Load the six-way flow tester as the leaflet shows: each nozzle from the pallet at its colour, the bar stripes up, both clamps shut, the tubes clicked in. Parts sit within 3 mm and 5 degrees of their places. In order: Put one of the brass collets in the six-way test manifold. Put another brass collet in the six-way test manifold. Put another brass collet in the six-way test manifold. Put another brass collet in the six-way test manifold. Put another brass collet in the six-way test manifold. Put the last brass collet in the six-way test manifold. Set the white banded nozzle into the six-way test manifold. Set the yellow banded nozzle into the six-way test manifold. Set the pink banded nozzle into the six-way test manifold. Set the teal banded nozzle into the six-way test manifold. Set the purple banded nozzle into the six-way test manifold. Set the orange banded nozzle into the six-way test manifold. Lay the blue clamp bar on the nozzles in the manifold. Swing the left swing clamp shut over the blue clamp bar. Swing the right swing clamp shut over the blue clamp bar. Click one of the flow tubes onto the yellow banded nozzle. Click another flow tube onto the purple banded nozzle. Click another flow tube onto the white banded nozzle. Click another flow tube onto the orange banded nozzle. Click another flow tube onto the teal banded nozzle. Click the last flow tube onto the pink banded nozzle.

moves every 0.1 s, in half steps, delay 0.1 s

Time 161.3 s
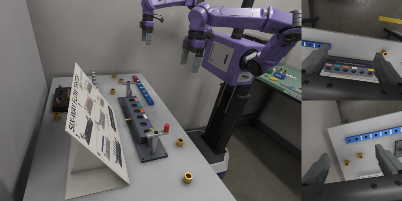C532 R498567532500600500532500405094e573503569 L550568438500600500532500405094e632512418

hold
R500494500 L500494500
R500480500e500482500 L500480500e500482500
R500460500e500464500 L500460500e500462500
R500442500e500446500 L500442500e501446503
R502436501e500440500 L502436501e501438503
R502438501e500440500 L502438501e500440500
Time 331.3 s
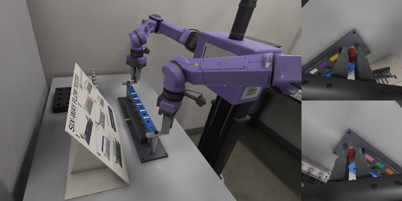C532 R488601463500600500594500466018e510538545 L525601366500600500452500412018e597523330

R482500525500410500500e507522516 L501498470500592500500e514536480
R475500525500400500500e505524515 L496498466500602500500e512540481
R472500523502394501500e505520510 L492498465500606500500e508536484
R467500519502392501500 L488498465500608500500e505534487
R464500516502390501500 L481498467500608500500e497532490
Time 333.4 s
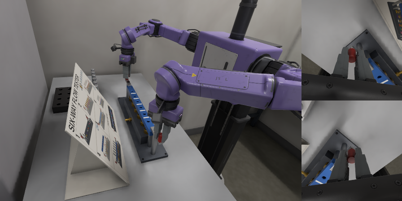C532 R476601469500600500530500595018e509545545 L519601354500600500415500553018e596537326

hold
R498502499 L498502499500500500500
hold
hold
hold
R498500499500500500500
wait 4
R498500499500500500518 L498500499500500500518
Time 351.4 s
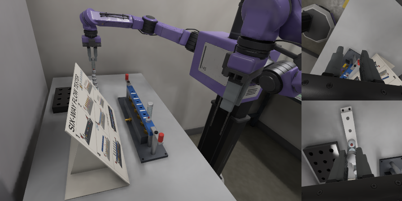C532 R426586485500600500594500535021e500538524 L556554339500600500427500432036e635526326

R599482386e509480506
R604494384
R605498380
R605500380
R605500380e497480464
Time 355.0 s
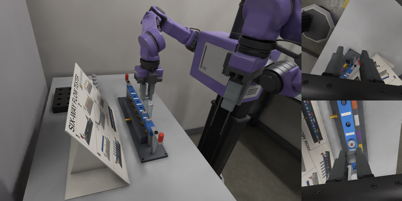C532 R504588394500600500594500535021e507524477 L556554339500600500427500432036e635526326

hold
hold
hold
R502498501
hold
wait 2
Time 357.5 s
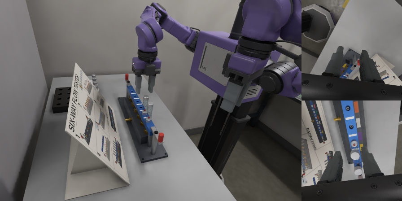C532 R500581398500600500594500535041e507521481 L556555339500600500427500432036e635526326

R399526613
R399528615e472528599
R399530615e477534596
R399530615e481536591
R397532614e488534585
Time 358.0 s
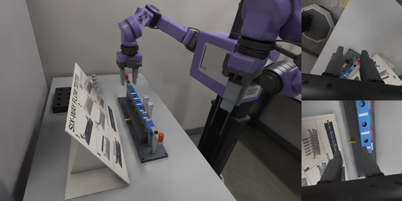C532 R482585418500600500594500535041e501525499 L556554339500600500427500432036e635526326

R397530614e493534579
R397530614e497534574
R399530615e499534568
R397530614e500536560
R397530614
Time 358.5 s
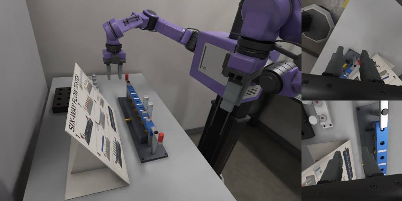C532 R463590439500600500594500535041e500531515 L556555339500600500427500432036e635526326

R396532616499502502500
R397530614
R399530615
R399530615e496530516
R400530613e495534507
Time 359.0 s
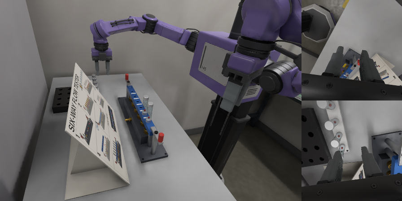C532 R444596461500600499594500535041e500537523 L556555339500600500427500432036e635526326

R414534597
R435538573
R461534545
R480522522
hold
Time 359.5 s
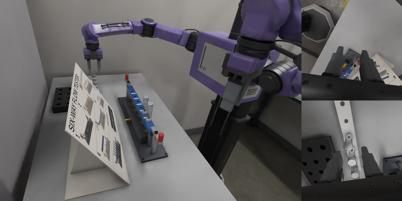C532 R428603478500600499594500535041e499543523 L556554339500600500427500432036e634526326

hold
hold
R498502499
R496516500
R494530500503500499500
R496538500
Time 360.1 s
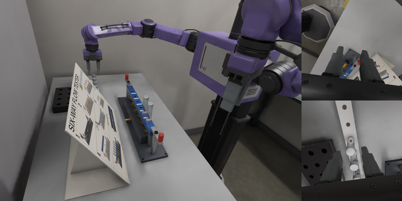C532 R427604479500600500594500535041e499544523 L556554339500600500427500432036e634526326

R496536499
R498524499
hold
hold
R500502500500500500460
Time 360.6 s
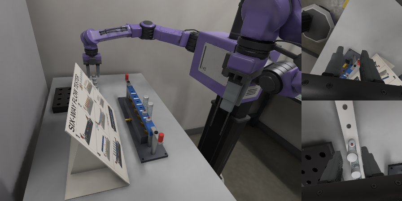C532 R427610479500600501594499535041e498546521 L556555339500600500427500432036e634526326

hold
hold
hold
R500498500
R500480500
R501454498
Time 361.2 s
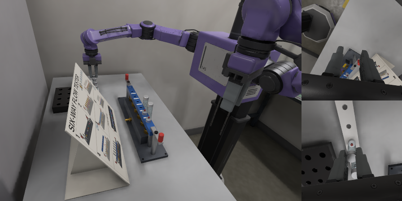C532 R427610479500600501594499535021e498546521 L556555339500600500427500432036e634526326

R503416497
R509384493e507458503
R520366482e508454501
R534364468
R557392443
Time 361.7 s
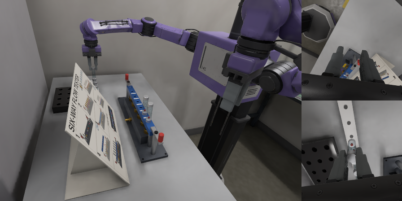C532 R427596478500600501594500535021e499540522 L556554339500600500427500432036e634526326

R581428420
R599462401
R609484393
R612494390e506478491
R615498388e501482481
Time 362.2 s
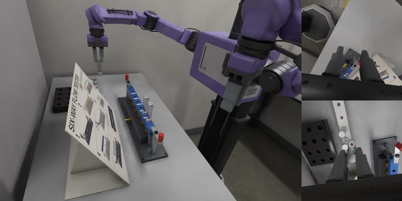C532 R441581464499600501594500535021e501532522 L556555339500600500427500432036e634526326

R616500387
R616500387
R616500387
R615500388498500499500e500476444
R615500388e501478438
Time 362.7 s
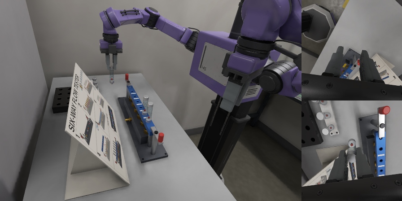C532 R462581443500600501594500535021e501527517 L556554339500600500427500432036e634525326

R615500388e504478431
R615500388e506478420
R615500388e510478414
R612500390e514480409
R608502394e519482409
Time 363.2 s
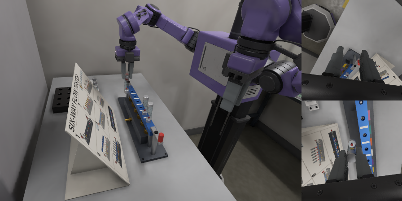C532 R485581420500600501594500535021e503522500 L556555339500600500427500432036e634526326

R588512414e515492424
R565520440
R537520467
R517514485
hold
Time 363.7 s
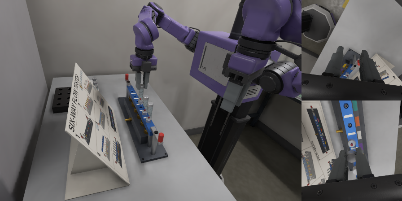C532 R499583406500600501594500535021e504521489 L556555339500600500427500432036e635526326

hold
hold
hold
R500506500
R500514500
R500522500
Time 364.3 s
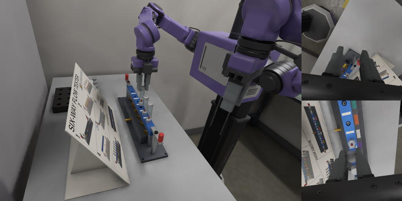C532 R500584405500600500594500535021e504521489 L556555339500600500427500432036e635526326

R500526500
R500528500
R502528501
R500522500
R500518500
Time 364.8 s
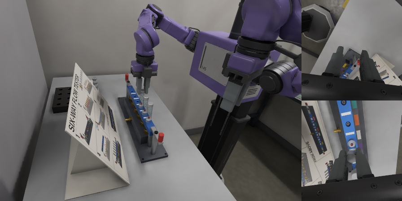C532 R500588405500600500594500535021e504523488 L556554339500600500427500432036e635525326

R500508500
R500498500
R500496500
hold
hold
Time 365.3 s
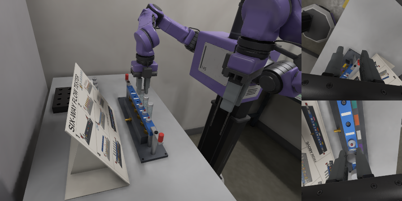C532 R500588405500600500594500535021e504522489 L556555339500600500427500432036e635526326

hold
R502496501500500500514
hold
hold
hold
R500496500
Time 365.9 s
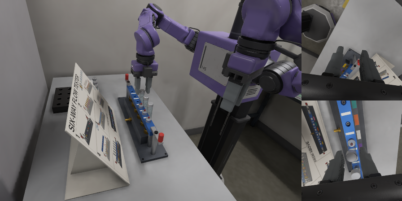C532 R500588405500600500594500535035e504522489 L556554339500600500427500432036e635525326

R498478499
R495460502e505490504
R474454522e499490523
R449462547500500500506e491498544
R419486574e484510567
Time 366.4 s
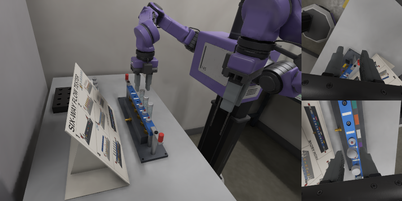C532 R499583406500600500594500535035e505521489 L556555339500600500427500432036e635526326

R401510592e480522578
R391528601e478532582
R388534604e481538581
R386536603e485538576
R386536603e488540568
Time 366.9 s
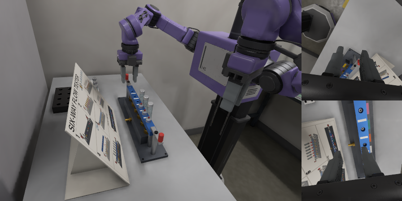C532 R482584422500600500594500535041e501525503 L556554339500600500427500432036e635526326

R385538605e490540563
R385538605e493540555
R385538605e495538550
R385538605e496538542
R385538605e495538530
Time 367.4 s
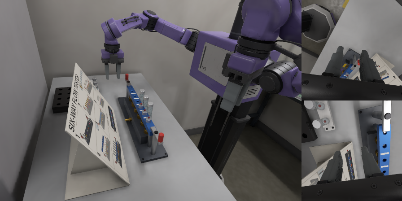C532 R460591441500600500594500535041e500532515 L556555339500600500427500432036e635526326

R385538605
R388538604
R392538599
R412540581
R437542557
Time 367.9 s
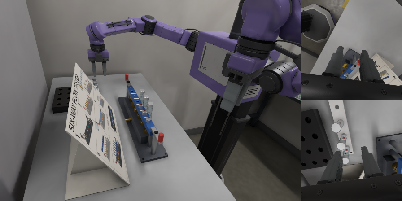C532 R439598460501600500594499535041e499539519 L556554339500600500427500432036e635526326

R464532531
R483518515
hold
R499502502
hold
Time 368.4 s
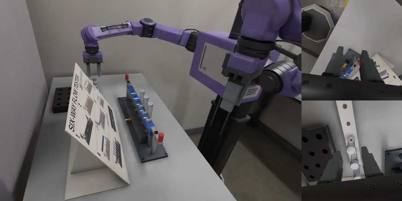C532 R431604468500600500594500535041e498542518 L556555339500600500427500432036e635526326

hold
R498512499500498500500
R497522501
R497530501e498520499
R497530501
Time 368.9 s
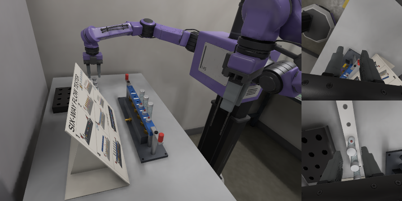C532 R431606468500600500594500535041e498542518 L556555339500600500427500432036e635526326

R499528502
R499522502
R500514500
hold
hold
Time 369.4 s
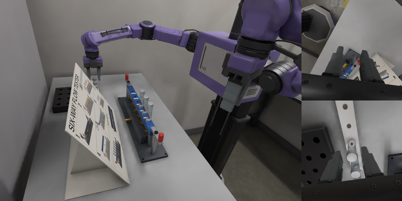C532 R431610468500600500593500536041e498545518 L556554339500600500427500432036e634526326

R500502500500500500460
hold
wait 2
R502496501
R502478501
R502452501
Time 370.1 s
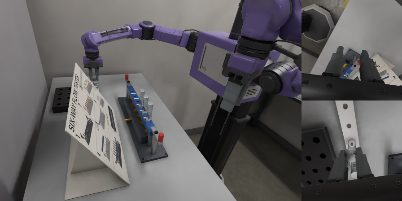C532 R431610468500600500593500536021e498545518 L556555339500600500427500432036e634526326

R503412497
R509380493
R523362481e509448499
R540364469e511444500
R568396447e514452508
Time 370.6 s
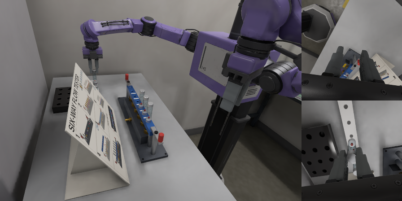C532 R432595467500600500594500535021e499539519 L556554339500600500427500432036e634526326

R595432428e512458507
R614466412
R625484405
R629494402
R630498401e504474480
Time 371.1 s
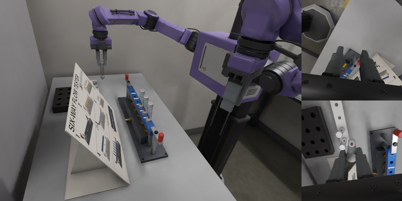C532 R448581455499600500593501535021e501531520 L556555339500600500427500432036e634526326

R632500399e502476468
R630500399e501476460
R632500399e503474449
R630500401e506472442
R630500401e507472434
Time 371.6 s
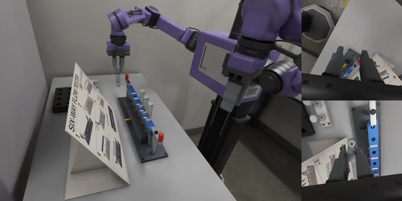C532 R472581436499600500594500535021e502526514 L556554339500600500427500432036e634525326

R624502405e508474430
R602512422
R573522445
R545522468
hold
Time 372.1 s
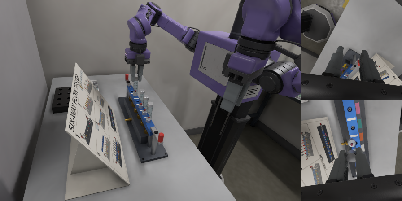C532 R493582419500600501593500536021e503521502 L556555339500600500427500432036e634525326

hold
hold
hold
hold
R498508499
R499516497
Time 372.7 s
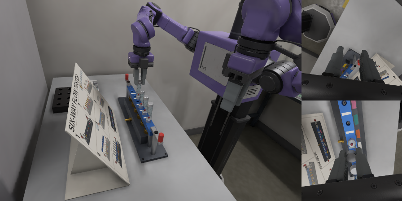C532 R496584417500600500594500535021e503521500 L556555339500600500427500432036e635526326

R498522499
R499526497
R498528499
R500528500
R500522500
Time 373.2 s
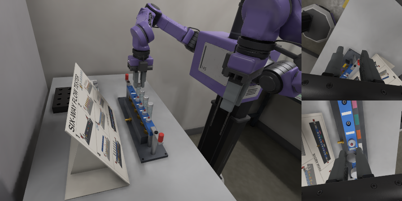C532 R495588417500600500593500536021e502523500 L556555339500600500427500432036e635526326

hold
R500508500
R498498499
R500496500e499504504
hold
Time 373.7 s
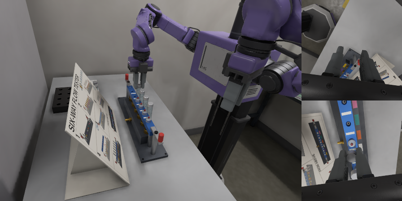C532 R495588417500600500593500536021e502523500 L556555339500600500427500432036e635526326

hold
hold
hold
R500496500500500500514
hold
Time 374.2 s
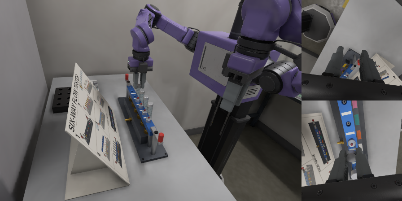C532 R495588417500600500593500536021e502524500 L556554339500600500427500432036e635526326

hold
R500500500
R500496500
R500480500
R497462503
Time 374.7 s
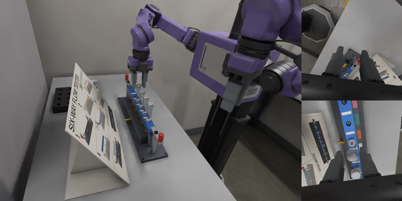C532 R495588417500600500593500536035e502523500 L556555339500600500427500432036e635526326

R478456517
R453460533500500500506
R424484552e494512543
R401510566e486530551
R389532574e484542552
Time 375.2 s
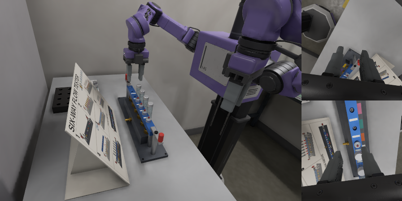C532 R488581421500600500593500536041e503521503 L556555339500600500427500432036e635526326

R383542579e486544551
R385544579500502500500e488544547
R385544579e490544541
R384544581
R382546580
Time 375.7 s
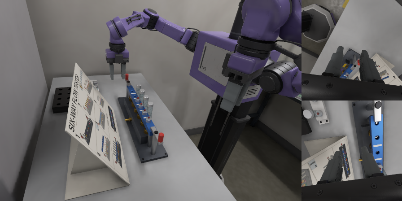C532 R467589436500600500594500535041e500529513 L556554339500600500427500432036e635526326

R382546582
R382546580
R385546579e489542500
R391544575e490544494
R414546559
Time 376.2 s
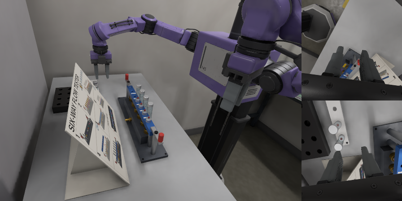C532 R445597451501600500594499535041e499536515 L556554339500600500427500432036e635526326

R438546542
R468534522
hold
R495506502
hold
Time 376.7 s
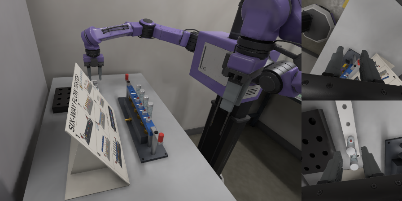C532 R435604458500600500594500535041e497542514 L556555339500600500427500432036e635526326

hold
hold
R500516500
R498532499
R498540499
R497536501
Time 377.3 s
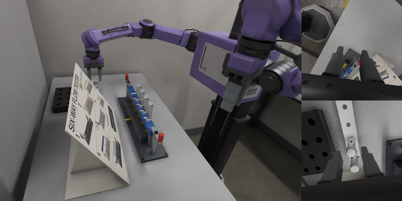C532 R435606458500600500594500535041e497543514 L556554339500600500427500432036e635526326

R500524500
R500512500
hold
R500502500500500500460
R500500500
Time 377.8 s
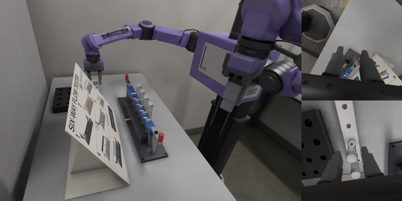C532 R435610458500600500594500535041e497545513 L556554339500600500427500432036e635526326

hold
hold
R500496500
R500482500
R503460499
R508426497
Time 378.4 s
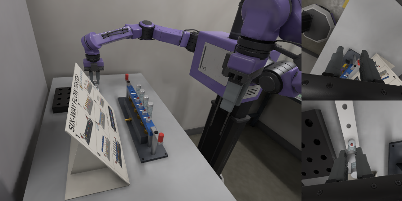C532 R435609458500600500594500535021e497545513 L556555339500600500427500432036e635526326

R518398492e507460509
R532380485
R548378476
R572396464
R594420453
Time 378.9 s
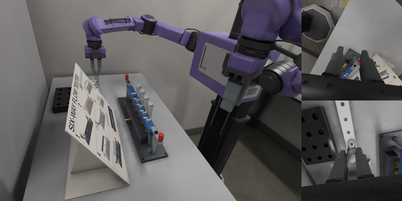C532 R441589455499600500594501535021e499535516 L556554339500600500427500432036e635525326

R613450443e514464519
R623472439
R631486436
R631492436
R633494434
